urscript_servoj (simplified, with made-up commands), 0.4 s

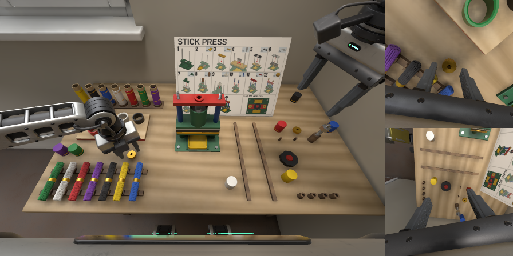R joints 105 67 -88 123 -76 100 -53, 350 -261 310, 0 0 -100, 94 34 0, 70. L joints 58 55 -87 113 -117 76 -89, 358 222 39, 0 0 -100, 49 -87 0, 45. Torso joints 434. Base. Head 0 55. Camera 112 0 536, 57 0 -82, 0 -100 0
right: servoj([1.8396, 1.1656, -1.5430, 2.1410, -1.3306, 1.7421, -0.9247])
right: rq_move(93)
left: servoj([1.0046, 0.9603, -1.5252, 1.9709, -2.0449, 1.3217, -1.5608])
left: rq_move(150)
set_torso([0.434])
set_base([0.000, 0.000, 0.0000])
set_head([0.0008, 0.9607])

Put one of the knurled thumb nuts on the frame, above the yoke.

left: servoj([0.9658, 0.9331, -1.5432, 1.9146, -2.0830, 1.2739, -1.5689])
